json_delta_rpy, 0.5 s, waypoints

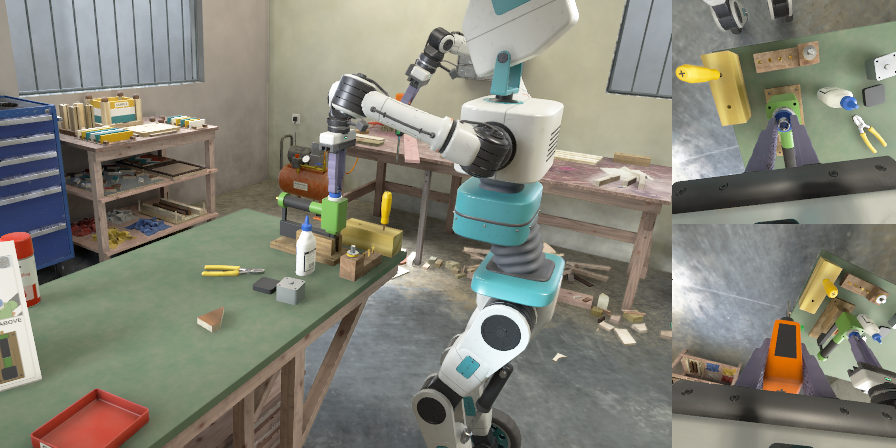R 428 -195 1166, 42 7 -91, -17 99 0, 42. L 500 70 977, 0 0 -100, 5 100 0, 22. Base. Camera -213 1430 1429, 43 -83 -35, -88 -48 5

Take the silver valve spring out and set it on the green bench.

{"right": {"position": {"x": -0.4, "y": 0.1, "z": 1.2}, "grip": 0.25}, "left": {"position": {"x": -0.7, "y": 1.6, "z": 15.0}, "rotation": {"roll": 0.0, "pitch": -0.1, "yaw": 0.0}, "grip": 0.11}}
